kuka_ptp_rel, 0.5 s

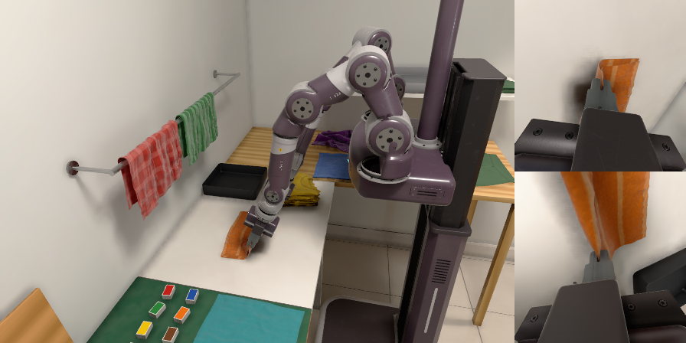R joints -32 24 97 36 -70 13 11, 420 -17 817, 39 -1 -92, 92 -1 39, 3. L joints 1 23 85 62 -5 -13 93, 426 194 818, 38 -1 -92, 92 -1 38, 3. Torso joints 799. Base. Camera 128 1053 1565, 26 -84 -48, -96 -27 -5

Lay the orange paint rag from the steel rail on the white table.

R: PTP_REL {A1 -3.81, A2 2.81, A3 -0.93, A4 6.08, A5 -34.11, A6 1.69, A7 38.46}
R: GRIP(0.0)
L: PTP_REL {A1 0.27, A2 19.77, A3 -25.51, A4 24.08, A5 1.31, A6 -19.00, A7 -1.95}
L: GRIP(0.0)
SET_torso({t1 -3.0})
